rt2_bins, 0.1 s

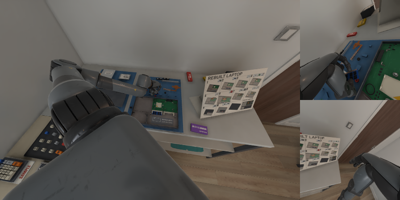R 582 -241 430, 0 0 -100, 100 0 0, 96, tips 17 -13 122, 29 106 123, 6 107 125, -18 107 121. L 471 396 51, 2 -1 -100, -98 -18 -2, 12, tips 17 -26 108, 26 -64 110, 6 -44 69, -13 -41 62. Base. Head 48 55. Camera 99 54 658, 39 43 -82, 74 -68 0

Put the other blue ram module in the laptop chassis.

0 128 128 128 128 128 128 0 128 128 128 128 128 128 128 128 128 128 128 128 121 111 128 128 128 145 233 128 128 128 128 128 128 128 128 128 128 128 128 128 128 128 128 128
